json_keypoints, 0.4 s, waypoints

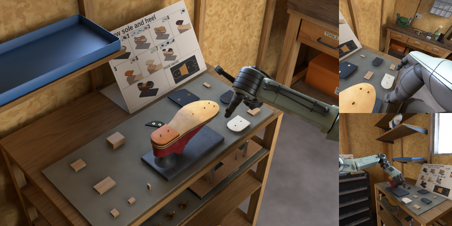R 503 -96 947, 34 -6 -94, -19 -98 0, 60, tips 20 2 149, 20 110 150, 8 53 90, -13 49 80. Camera 99 874 1808, 43 -62 -66, -82 -58 1
{"arm": {"points": [461.7, -89.0, 1060.0, 510.2, -57.0, 947.6, 495.2, -135.8, 947.2], "thumb": [19.6, 1.8, 148.7], "index": [19.6, 109.7, 150.1], "middle": [8.1, 52.5, 90.0], "ring": [-13.4, 48.6, 80.0]}}

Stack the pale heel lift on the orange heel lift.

{"arm": {"points": [473.4, -133.7, 971.5, 525.2, -103.2, 860.2, 510.0, -182.1, 860.5], "thumb": [19.6, 1.6, 148.7], "index": [19.7, 109.9, 150.1], "middle": [8.1, 52.5, 90.1], "ring": [-13.4, 48.6, 80.1]}}
